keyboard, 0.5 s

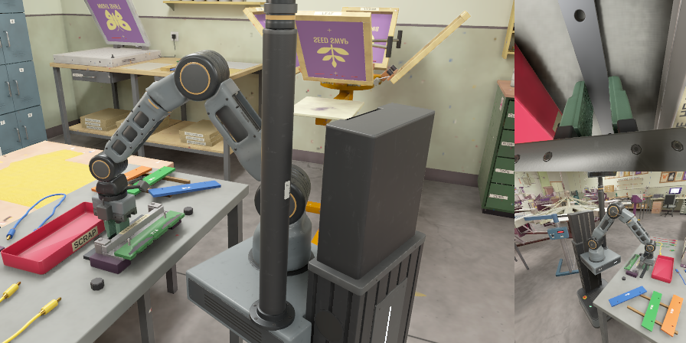R -357 570 991, 1 100 0, 93 -1 -38, 21. Base. Camera 586, 0 37 93, 100 -1 0

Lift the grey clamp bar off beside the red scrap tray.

> f1 z34
